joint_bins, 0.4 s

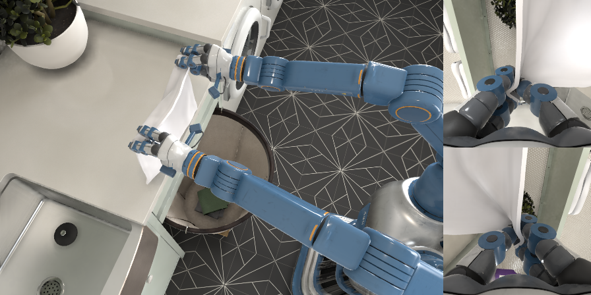R joints -31 45 -40 72 162 19 -157, 779 -120 1191, 99 12 -3, 3 2 100, 0, tips 0 -6 117, 18 8 120, -21 5 118. L joints -11 40 -2 72 14 -17 -29, 779 120 1191, 99 -11 -5, -6 -5 -100, 0, tips 0 4 114, 19 -9 120, -22 -6 118. Torso joints 92. Camera 467 377 1898, 19 -39 -90, -93 -36 -4

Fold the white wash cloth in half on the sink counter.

127 152 106 99 131 121 155 0 128 128 128 128 128 128 128 128 128 123 147 118 101 133 127 120 0 128 128 128 128 128 128 128 128 128 128
